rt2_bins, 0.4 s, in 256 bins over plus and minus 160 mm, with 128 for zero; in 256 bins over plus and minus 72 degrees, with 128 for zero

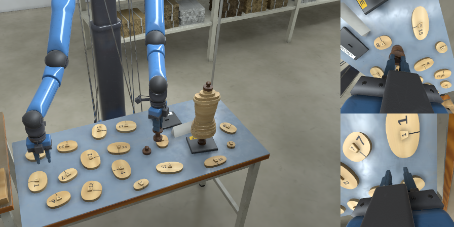R 543 -487 50, 0 0 -100, -17 -99 0, 34. L 641 10 155, 0 0 -100, 68 -73 0, 17. Base. Camera 1743 -455 1166, -71 34 -62, 41 91 3

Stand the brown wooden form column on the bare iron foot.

0 128 128 128 128 128 128 162 128 128 128 128 128 128 255 164 109 128
